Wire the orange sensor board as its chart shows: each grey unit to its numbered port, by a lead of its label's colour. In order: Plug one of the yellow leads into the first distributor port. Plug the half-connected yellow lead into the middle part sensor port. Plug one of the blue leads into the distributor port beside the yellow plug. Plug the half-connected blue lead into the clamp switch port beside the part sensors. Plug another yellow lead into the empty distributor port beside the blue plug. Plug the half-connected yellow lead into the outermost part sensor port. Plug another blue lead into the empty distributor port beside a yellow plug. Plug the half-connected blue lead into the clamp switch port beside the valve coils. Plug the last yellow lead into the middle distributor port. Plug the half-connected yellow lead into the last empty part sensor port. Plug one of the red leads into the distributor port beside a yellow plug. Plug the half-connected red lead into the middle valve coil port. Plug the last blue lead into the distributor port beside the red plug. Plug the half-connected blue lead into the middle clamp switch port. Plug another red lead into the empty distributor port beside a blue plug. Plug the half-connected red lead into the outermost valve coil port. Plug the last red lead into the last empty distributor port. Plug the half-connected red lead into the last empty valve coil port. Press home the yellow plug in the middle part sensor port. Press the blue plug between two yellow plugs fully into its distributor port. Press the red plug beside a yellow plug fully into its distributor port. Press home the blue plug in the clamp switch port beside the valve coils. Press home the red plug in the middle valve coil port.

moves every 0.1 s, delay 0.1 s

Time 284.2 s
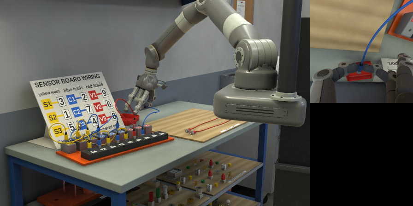C511 R489599730481598504444493418009t500481657i530608670m500513659r470595677e559476667

R519444492492516489500t500507496m500490495
R514445487491518489500t500508496m500488494
R506448479489520489500m500487493
R496454469487523489500t500509495m500486492
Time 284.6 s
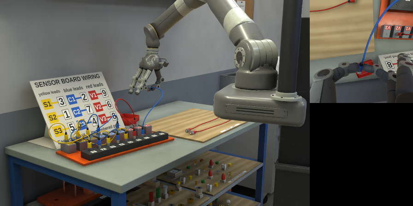C511 R497575726496600497425495434008t500481657i530608670m500512659r470595677e558465658

R484466460486524489500
R475477454486524491500t500510495m500486493
R468487452486522493500
R466492451486521495500
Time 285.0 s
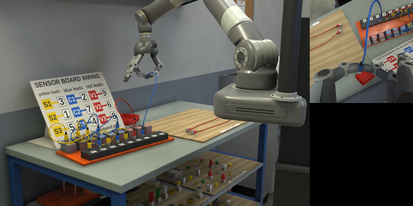C511 R492559709505597478406497465007t500482657i530608670m500512659r470595677e550463652

R465495451487521497500
R465495452487521498500
R466495451486521499500
R466498453486522501500
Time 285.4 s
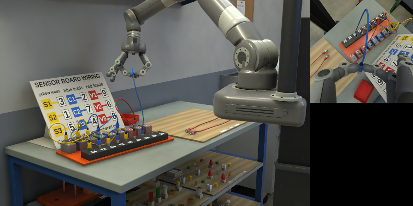C511 R477556687500591459400498498007t500482657i530608670m500512659r470595677e544464650

R466502455485524502500
R468506457484527504500
R470515463483530507500e515494504
R474523470482531510500e526499517
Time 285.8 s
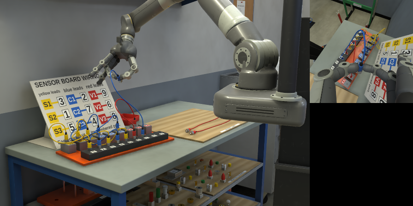C511 R461557667480580444406500533007t500482657i530608670m500512659r470595677e544461647

R480529479483531512500e529504523
R484534487486530513500e532512528
R489536491491526511500e530518529
R493536494495522508500e523520526
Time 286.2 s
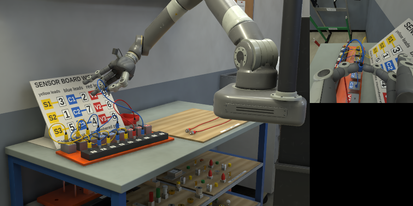C511 R451568657443560443429500571007t500482657i530608670m500512659r470595677e555464656

R496536495498517504500e515520522
R499536496499514501500e510521519
R500533498500511500500m500485492e508521517
R501532498501509499500e508523517
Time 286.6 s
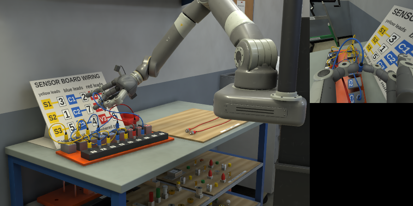C511 R448583655426553458450500587007t500482657i530608670m500512659r470594677e561473666

R501529498501507499500
R502525496
R503519496
R503513497t500508497m500487494
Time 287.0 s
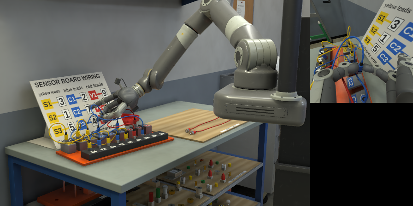C511 R448596654423554465459500591007t500482657i530608670m500512659r470594677e564483672

R502509498t500505498i500499500m500492497r500499500
R501505499
R501503500i500498501
Ri500495503r500501500
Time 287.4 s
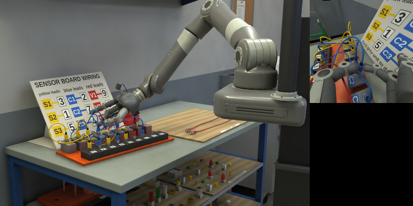C511 R449600653423554465459500591008t500482658i530606671m500513660r470593677e564487674

Ri500494503
hold
hold
R501502501504500501500i500496502
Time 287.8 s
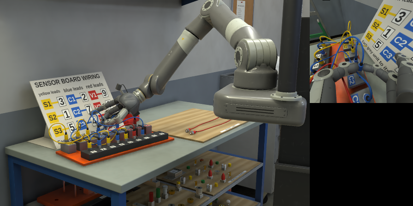C511 R449601653423554465459500591008t500482658i530601674m500513660r470595677e565487674

R503504502507500503500
R504505503507501504500i500496502
R504505503506501503500t500507497m500490495
R503505501504500502500t500508496m500488493
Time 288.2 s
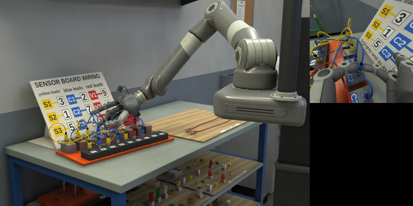C511 R450602654421554470460491591008t500482658i530597676m500513660r470594677e571492678

R501504500t500505498i500498500m500492496
R501504501500500500500
R501504501i500499500
R502503501t500506497m500491495
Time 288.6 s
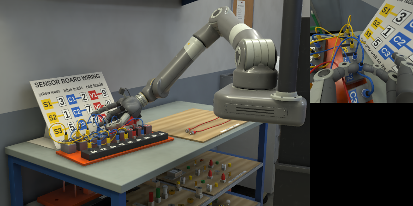C511 R451604654420554472460488591008t500482658i530594676m500513660r470594677e574496680

R504503502m500489495
R505503502t500508496m500488494
R505503502m500487493
R505504502t500510495m500485492
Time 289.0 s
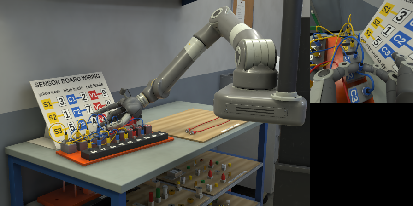C511 R452605654420554472460488591008t500482658i530594676m500513660r470594677e575496680

R504505503t500511494m500484491
hold
R502504503
hold
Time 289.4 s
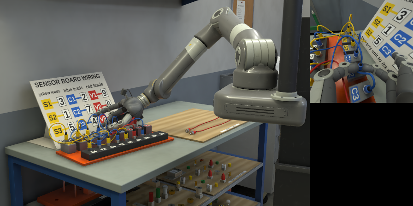C511 R453605654420553472460488591007t500482658i530594676m500512660r470594677e576497680

hold
R501504502
R500505502
R500506502
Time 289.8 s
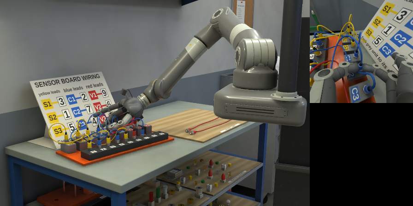C511 R452605654420553472460488591007t500482658i530594676m500512660r470594677e576497680

R501508503
R500510503
R500512503
R500514504
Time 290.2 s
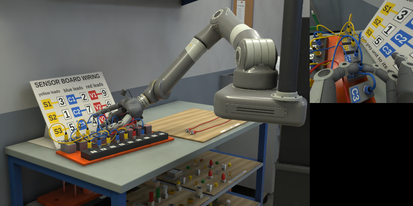C511 R452606654420553472460488591007t500482658i530594676m500512660r470594677e575498681

R500516504
R500516504
hold
hold
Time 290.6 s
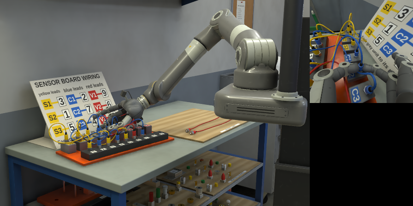C511 R452607654420553472460488591007t500482657i530594676m500512659r470594677e575499681

R500508502
R500504501
R500502500
R500499500
